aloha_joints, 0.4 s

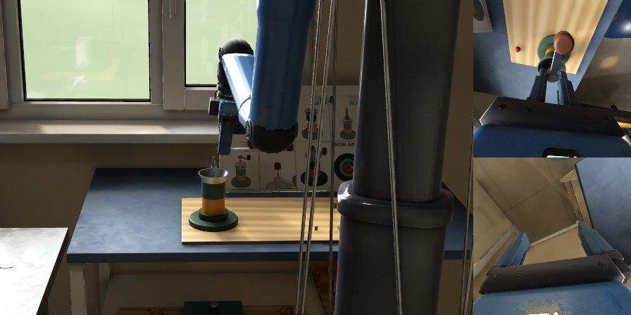R joints 14 27 78 0 -105 -14, 578 -343 970, 0 0 -100, 0 100 0, 94. L joints 27 6 107 -6 -109 78, 422 413 962, 1 12 -99, -96 -29 -4, 23. Torso joints 789. Base. Camera -1301 -18 1513, 93 21 -31, 23 -97 2
[0.466, 0.101, 1.863, -0.105, -1.904, 1.364, 0.25, 0.250, 0.472, 1.360, 0.000, -1.833, -0.250, 1.00, 0.789, 0.000, 0.000, 0.000]

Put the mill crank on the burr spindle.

[0.521, 0.147, 1.806, -0.111, -1.923, 1.306, 0.00, 0.251, 0.472, 1.360, 0.000, -1.833, -0.250, 1.00, 0.789, 0.000, 0.000, 0.000]
